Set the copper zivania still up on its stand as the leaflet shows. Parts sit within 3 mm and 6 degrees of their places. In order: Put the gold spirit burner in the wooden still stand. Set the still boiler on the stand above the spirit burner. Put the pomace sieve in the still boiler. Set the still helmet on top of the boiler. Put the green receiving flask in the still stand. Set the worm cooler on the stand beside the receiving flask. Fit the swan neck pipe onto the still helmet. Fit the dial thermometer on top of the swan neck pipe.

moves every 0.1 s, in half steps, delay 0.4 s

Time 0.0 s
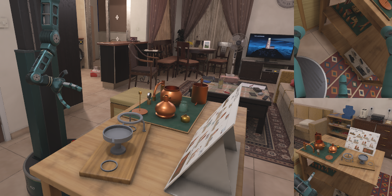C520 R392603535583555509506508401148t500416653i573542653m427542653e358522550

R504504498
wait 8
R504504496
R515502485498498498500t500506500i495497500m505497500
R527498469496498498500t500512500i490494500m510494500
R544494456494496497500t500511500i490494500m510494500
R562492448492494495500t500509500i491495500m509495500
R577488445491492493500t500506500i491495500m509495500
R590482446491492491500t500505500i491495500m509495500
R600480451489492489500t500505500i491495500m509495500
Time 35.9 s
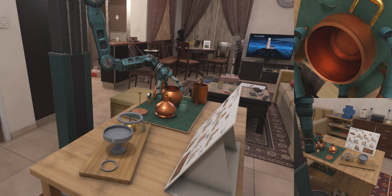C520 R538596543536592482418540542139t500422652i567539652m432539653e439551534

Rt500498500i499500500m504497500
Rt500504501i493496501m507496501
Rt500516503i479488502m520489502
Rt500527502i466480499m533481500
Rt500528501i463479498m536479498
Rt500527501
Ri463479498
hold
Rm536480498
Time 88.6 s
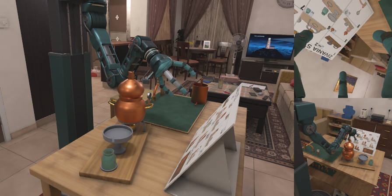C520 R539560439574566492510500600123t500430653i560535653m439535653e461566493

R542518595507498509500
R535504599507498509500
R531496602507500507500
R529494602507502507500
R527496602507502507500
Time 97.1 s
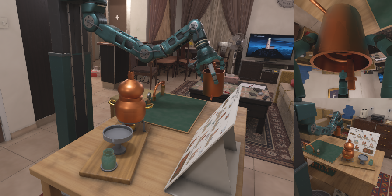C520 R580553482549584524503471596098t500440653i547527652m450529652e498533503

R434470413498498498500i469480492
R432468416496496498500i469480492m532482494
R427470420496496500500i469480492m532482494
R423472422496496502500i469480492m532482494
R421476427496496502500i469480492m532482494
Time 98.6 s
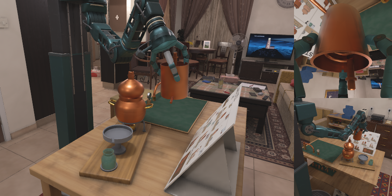C520 R518538420543588522494479598098t500440653i547527652m450529652e465531461

R405548468500498504500i469479492m532482494
R407554474500498504500i470479492m532482494
R412556478500496504500i470479492m532482494
R426558482i470479492m532482494
R440556485500496500500i470479492m532482494
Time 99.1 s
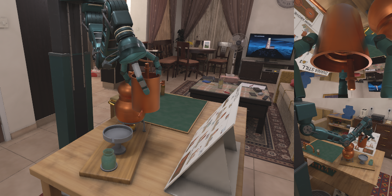C520 R495548411540589523492479597098t500440653i547527652m450529652e452536458

R465546489500494500500i470479492m532482494
R483534491i470479492m532482494
R496520496i470478492m532482494
R498506496i470478492m532482494
Ri470478492m532482494
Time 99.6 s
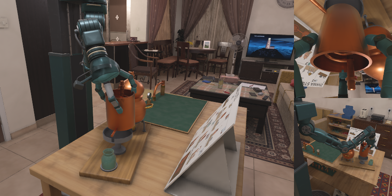C520 R475563407538590524490478597098t500440653i547527652m450529652e439545459

Ri470478492m532482494
Ri470478492m532482494
R500504496500498502500i470478492m532482494
R500510498498498504500i470478492m532482494
R500514498i470478492m532482494
R500516496498500502500i470478492m532483494
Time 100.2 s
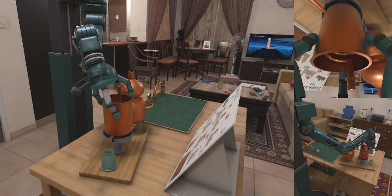C520 R474566407537590524488478597098t500440653i547527652m450529652e438547461

R499514494i470478492m532483494
R499514494i470478492m532483494
R500512496i470478491m532483494
R500512496i470478491m532483494
Ri470478492m532483495
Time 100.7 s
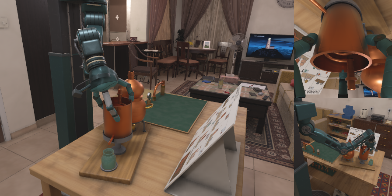C520 R474569407534591524488479597098t500440653i547527652m450529652e438548462

Ri470478492m532483495
Rt501527497i470478492m532483495
Ri470478492m532483495
R500504496t500520498i477483495m524487497
Rt500507500i492494499m508495500
Rt500499500i501500500m499500500
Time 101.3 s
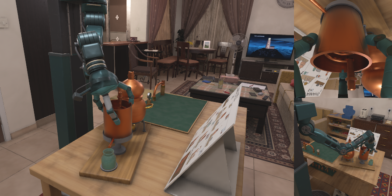C520 R475572407535591523488480597098t500440653i547527652m450529652e438550463

Rt500499500
Rt500498500i501501500m499501500
Rt500498500i502501500m499501500
Rt500495500i506504500m496502500
Rt500496500i508504500m495503500
Rt500499500i506503500m496502500
Rm499500500
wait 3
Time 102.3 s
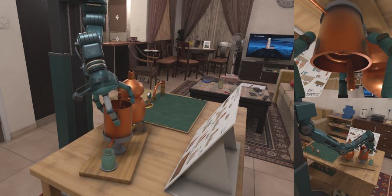C520 R474572407535591523488479597113t500434653i555532653m444533652e438550463

hold
hold
R501504494
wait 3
R495490490t500507500i495497500m505497500
R489474487t500512500i490494500m510494500
R482462483t500512500i490494500m511494500
R480456484i490494500m499501500
R485452489496504500500t500492500i490494500
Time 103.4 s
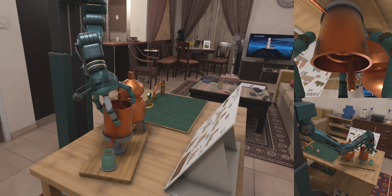C520 R475572407535591523488479597114t500435653i556532652m443533652e438550463

R496448498490508499500i490494500
R525440516484514499500i490494500
R555434533482516498500i490494500
R574440544482514496500i490494500
R583450549485514493500t500506500i498499499m503498500
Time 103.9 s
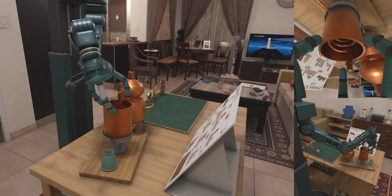C520 R471560404535591520490482598094t500442653i541524652m448530653e437544458

R585460555485514489500t500516500i491495497m515491500
R586470561485516487500t500508500i497498500m504498500
R582482567485516485500t500508500m505497500
R581490573486514483500t500508500i499500502m505497500
R573498580488514481500t500512500m510494500
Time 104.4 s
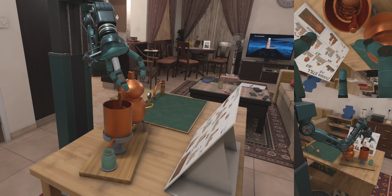C520 R485545414540592502503497600089t500438653i530517652m447531652e447546462

R566506587490512481500t500512500m510494500
R552516592492512481500t500512500m510494500
R541524597496510482500t500512500m511494500
R528538596501510484500t500506500m510494500
R518552593505512488500t500504500m505497500
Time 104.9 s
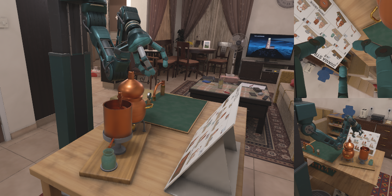C520 R508539433552584483518509598065t500455653i526515653m459524653e462554477

R508568586507512491500t500503499i498499499m502499499
R499578578508512497500t500502500i500500499m502499500
R490584571508512501500
R482586568506510503500
R474584567504508504500
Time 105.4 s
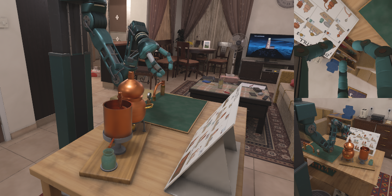C520 R518548461562574474532507595044t500469653i525515653m473516653e463570505

R468582565504506504500
R465574557502506502500i500500501
R464562547502504502500
R473546534
R482532520
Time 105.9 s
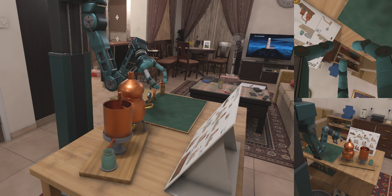C520 R515568480559575472540503592042t500471653i525515652m474515653e449579520

R491518507
hold
R500504496
hold
hold
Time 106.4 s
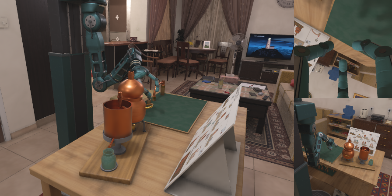C520 R506582492557576471543502590042t500471653i525515653m475515653e430583528

R500496496
R500484496e512482503
R500472496e508466503
R500462496e510456503
R497454494e518456502
R497452494e518456502
R500456496e516456503
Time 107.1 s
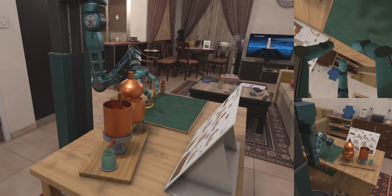C520 R507580492557577471543502590042t500471653i525515653m475515653e431580528

R500460496e514456503
R499460494e512458503
R499464494e510458503
R500464496e510458503
R500464496e510458503
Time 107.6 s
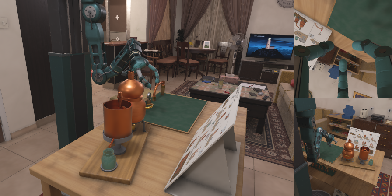C520 R506568492557577471543502590042t500471653i525515653m475515653e432570528

R499460494e514458503
R499462494e512458503
R500464496e510458503
R498464496e510458503
R497462494e512458503
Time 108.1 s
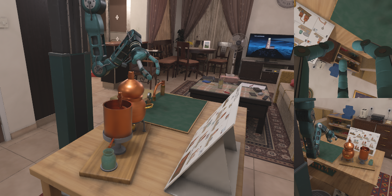C520 R507556492557577471543502590042t500471653i525515653m475515653e432557528

R499468494e508458503
R499478494e502462504
Re504478504
hold
hold
